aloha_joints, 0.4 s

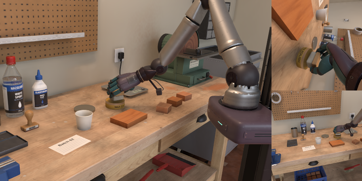R joints 67 39 27 118 -47 -28 -56, 502 -295 65, 47 -61 -64, 79 61 -1, 53, tips 15 9 124, 21 77 125, 4 77 125, -12 71 122, -28 73 109. Torso joints 703. Camera 565 968 490, -11 -95 -30, -99 10 5
[1.165, 0.674, 0.478, 2.062, -0.816, -0.494, -0.975, 0.55, 0.015, 0.009, 0.124, 0.021, 0.077, 0.125, 0.004, 0.077, 0.125, -0.012, 0.071, 0.122, -0.028, 0.073, 0.109, 0.703]

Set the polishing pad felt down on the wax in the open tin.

[1.154, 0.691, 0.465, 2.064, -0.798, -0.511, -0.999, 0.50, 0.015, 0.011, 0.124, 0.021, 0.076, 0.125, 0.004, 0.077, 0.125, -0.012, 0.071, 0.122, -0.027, 0.073, 0.109, 0.703]
